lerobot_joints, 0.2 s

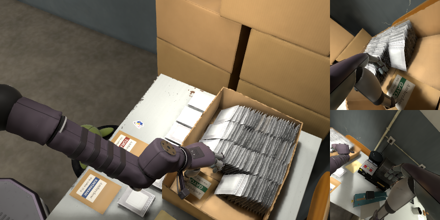R joints -41 14 1 83 139 -70 -135, 486 53 478, 0 0 -100, 100 0 0, 114, tips 15 -24 137, 21 109 141, 4 109 141, -13 110 136, -28 111 118. L joints -1 68 -33 61 -50 31 83, 787 486 46, -1 16 -99, -59 -80 -13, 70, tips 15 1 140, 24 -84 140, 7 -85 140, -9 -32 70, -22 -32 63. Torso joints 483. Camera 924 38 951, -31 53 -79, 87 49 -1
{"right_j1.pos": -41.2, "right_j2.pos": 13.6, "right_j3.pos": 1.3, "right_j4.pos": 82.6, "right_j5.pos": 139.4, "right_j6.pos": -70.3, "right_j7.pos": -134.9, "right_grip.pos": 100, "right_thumb_x.pos": 15.1, "right_thumb_y.pos": -24.4, "right_thumb_z.pos": 137.4, "right_index_x.pos": 21.1, "right_index_y.pos": 109.2, "right_index_z.pos": 140.6, "right_middle_x.pos": 3.9, "right_middle_y.pos": 109.5, "right_middle_z.pos": 140.5, "right_ring_x.pos": -12.6, "right_ring_y.pos": 110.0, "right_ring_z.pos": 135.9, "right_little_x.pos": -28.1, "right_little_y.pos": 111.1, "right_little_z.pos": 118.1, "left_j1.pos": -1.2, "left_j2.pos": 67.7, "left_j3.pos": -32.5, "left_j4.pos": 60.5, "left_j5.pos": -50.3, "left_j6.pos": 31.0, "left_j7.pos": 83.5, "left_grip.pos": 61, "left_thumb_x.pos": 14.8, "left_thumb_y.pos": 0.6, "left_thumb_z.pos": 139.7, "left_index_x.pos": 23.5, "left_index_y.pos": -84.3, "left_index_z.pos": 140.5, "left_middle_x.pos": 6.8, "left_middle_y.pos": -84.7, "left_middle_z.pos": 140.2, "left_ring_x.pos": -8.8, "left_ring_y.pos": -32.3, "left_ring_z.pos": 70.3, "left_little_x.pos": -22.4, "left_little_y.pos": -31.9, "left_little_z.pos": 62.7, "t1.pos": 483.4}

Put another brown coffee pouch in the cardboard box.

{"right_j1.pos": -41.2, "right_j2.pos": 13.6, "right_j3.pos": 1.3, "right_j4.pos": 82.6, "right_j5.pos": 139.4, "right_j6.pos": -70.3, "right_j7.pos": -134.8, "right_grip.pos": 100, "right_thumb_x.pos": 15.1, "right_thumb_y.pos": -24.4, "right_thumb_z.pos": 137.4, "right_index_x.pos": 21.1, "right_index_y.pos": 109.2, "right_index_z.pos": 140.6, "right_middle_x.pos": 3.9, "right_middle_y.pos": 109.5, "right_middle_z.pos": 140.5, "right_ring_x.pos": -12.6, "right_ring_y.pos": 110.0, "right_ring_z.pos": 135.9, "right_little_x.pos": -28.1, "right_little_y.pos": 111.1, "right_little_z.pos": 118.2, "left_j1.pos": -1.0, "left_j2.pos": 66.6, "left_j3.pos": -31.5, "left_j4.pos": 60.4, "left_j5.pos": -50.0, "left_j6.pos": 31.9, "left_j7.pos": 82.1, "left_grip.pos": 61, "left_thumb_x.pos": 15.1, "left_thumb_y.pos": -0.1, "left_thumb_z.pos": 139.6, "left_index_x.pos": 23.5, "left_index_y.pos": -84.8, "left_index_z.pos": 140.5, "left_middle_x.pos": 6.8, "left_middle_y.pos": -84.8, "left_middle_z.pos": 140.3, "left_ring_x.pos": -8.8, "left_ring_y.pos": -32.5, "left_ring_z.pos": 70.0, "left_little_x.pos": -22.4, "left_little_y.pos": -31.9, "left_little_z.pos": 62.8, "t1.pos": 483.5}
